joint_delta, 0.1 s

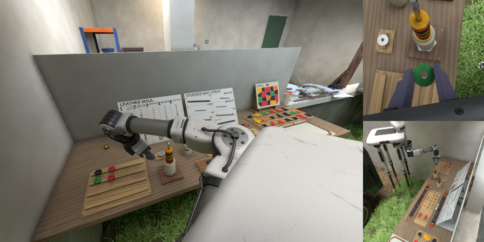R joints 87 109 -88 108 -95 100 120, 623 -339 961, -9 -45 -89, -98 18 1, 31. Torso joints 576. Base. Head -51 30. Camera 227 -70 1392, 55 -67 -50, -77 -63 0

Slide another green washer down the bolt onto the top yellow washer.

R539517527460506504423495 B500500500
